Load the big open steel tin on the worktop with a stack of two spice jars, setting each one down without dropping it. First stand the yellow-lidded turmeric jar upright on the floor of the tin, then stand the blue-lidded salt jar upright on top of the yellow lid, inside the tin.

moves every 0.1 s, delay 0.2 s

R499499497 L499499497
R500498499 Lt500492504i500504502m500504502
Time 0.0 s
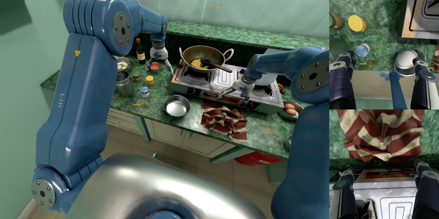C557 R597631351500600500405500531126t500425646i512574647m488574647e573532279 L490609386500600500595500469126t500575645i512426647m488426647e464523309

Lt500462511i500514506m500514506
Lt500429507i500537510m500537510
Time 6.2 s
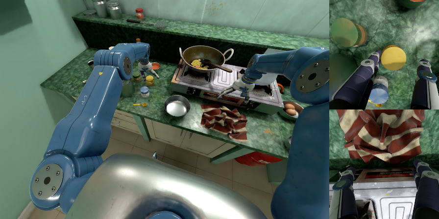C557 R597631352500600500405500531126t500425646i512574647m488574647e573533279 L463644415494599515600505504085t500587640i512485657m488485657e454557326

Lt500489506
Lt500489505
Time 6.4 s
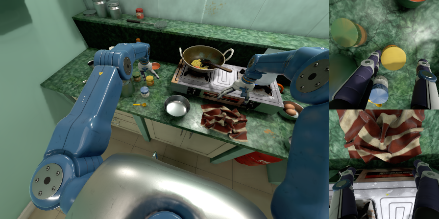C557 R597631351500600500405500531126t500425646i512574647m488574647e573533279 L463644414494599515600505504084t500586640i512485657m488485657e454557326

Lt500489505
Lt500489504
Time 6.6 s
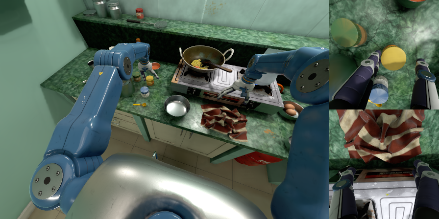C557 R597631351500600500405500531126t500425646i512574647m488574647e573533279 L463644414494599515600505504078t500580644i512485657m488485657e454557326

Lt500488504
Lt500488504
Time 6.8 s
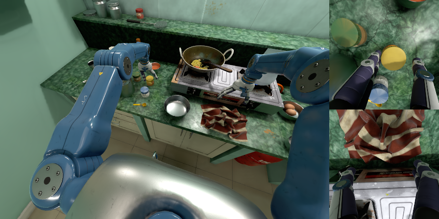C557 R597631352500600500405500531126t500425646i512574647m488574647e573533279 L463644415494599515600505504072t500574647i512485657m488485657e454557326

Lt500488503
Lt500488503
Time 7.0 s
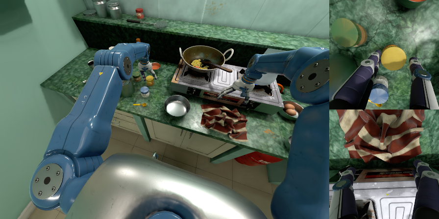C557 R597631351500600500405500531126t500425646i512574647m488574647e573533279 L463644415494599515600505504065t500567649i512485657m488485657e454557326

Lt500488502
Lt500488502
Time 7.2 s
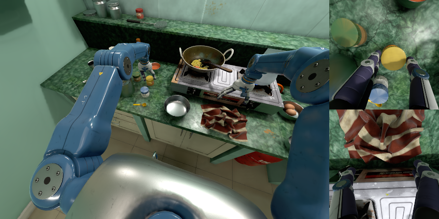C557 R597631352500600500405500531126t500425646i512574647m488574647e573533279 L463644415494599515600505504058t500560652i512485657m488485657e454557326

Lt500488502
Lt500488501
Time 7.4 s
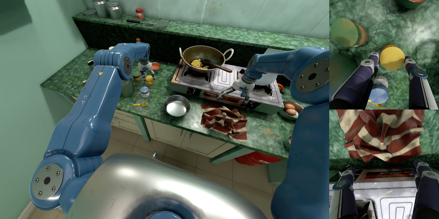C557 R597631352500600500405500531126t500425646i512574647m488574647e573533279 L463644415494599515600505504054t500555653i512484657m488484657e454557326

Lt500488501i501504499m499503499
L496510481496500501500t500449498i500508499m500507499
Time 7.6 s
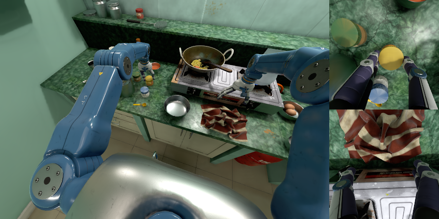C557 R597631352500600500405500531126t500425646i512574647m488574647e573533279 L463644415494599515600505504053t500552653i512481657m488482657e454557326

L496509481t500421485i500510498m500509498
L496507480t500404465i500511498m500510498
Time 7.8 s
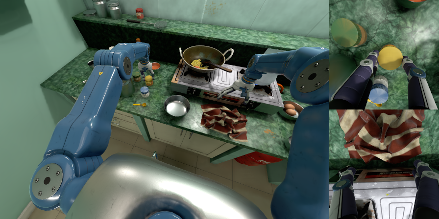C557 R597631352500600500405500531126t500425646i512574647m488574647e573533279 L463644415494599515600505504052t500549653i512480658m488481657e454557326

L496504480t500414464i500522497m500520498
L496497480t500427466i500535497m500534497
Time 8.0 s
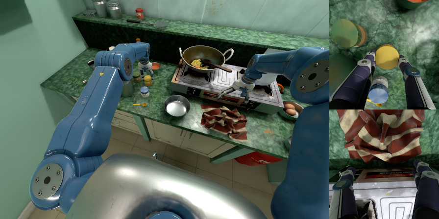C557 R597631352500600500405500531126t500425646i512574647m488574647e573533279 L463644415494599515600505504050t500537656i512469658m488470658e454558326

L497488480t500433464i500548497m500543497
L497480480t500435465i500552496m500549497
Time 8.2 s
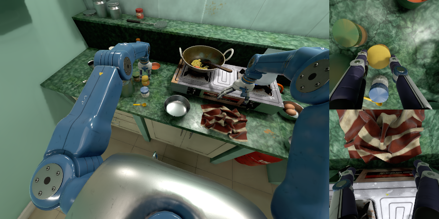C557 R597631351500600500405500531126t500425646i512574647m488574647e573533279 L463643415494599514600505504049t500518656i512450656m488452656e454557326

L496470480t500434464i500557495m500555495
L493465480t500434463i500561493m500558493
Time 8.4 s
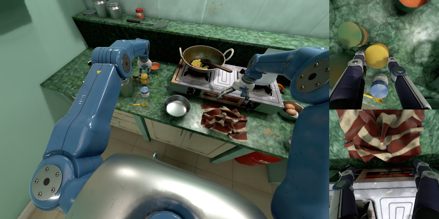C557 R597631351500600500405500531126t500425646i512574647m488574647e573533279 L463638415494599515600505504049t500515656i512448656m488450656e453554325

L489462479497500501500t500432461i500565491m500562491
L483466476t500433462i500569488m500566489
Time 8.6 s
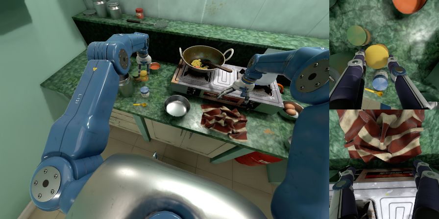C557 R597631351500600500405500531126t500425646i512574647m488574647e573533279 L463630415494599515600505504049t500516656i512448656m488450656e453549324

L475466475498500500500t500431461i500573486m500569486
L468471475498500500500i500576483m500571485
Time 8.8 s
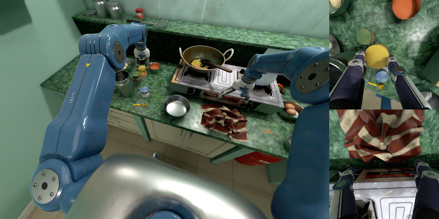C557 R597631351500600500405500531126t500425646i512574647m488574647e573533279 L461619414494599516600505504049t500516656i512449656m488451656e451542322

L462476475499499500500t500428459i500575483m500572483
L458485473m500570482
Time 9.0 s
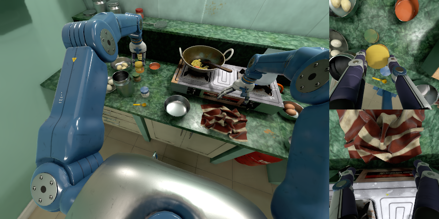C557 R597631351500600500405500531126t500425646i512574647m488574647e573533279 L457609412495598517600505504049t500518656i512451656m488454657e447534318

L455492472t500423457i500570482
L457495476499500501500
